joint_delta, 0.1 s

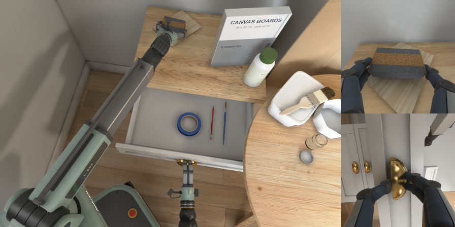R joints -5 52 7 119 -59 -136, 534 53 23, 60 80 2, -1 -1 100, 11, tips 0 -11 143, 12 17 146, -12 16 144. L joints 24 90 273 155 30 -62, 852 591 173, 70 55 -45, 62 -79 0, 106, tips 0 61 147, 12 -62 147, -12 -62 147. Torso joints 344. Camera 344 -28 1006, 26 29 -92, 80 -60 4

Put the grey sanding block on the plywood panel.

R504506500477500517489t500521488i500476487m500492501 L500489501491490510485t500492501i500508501m500505501
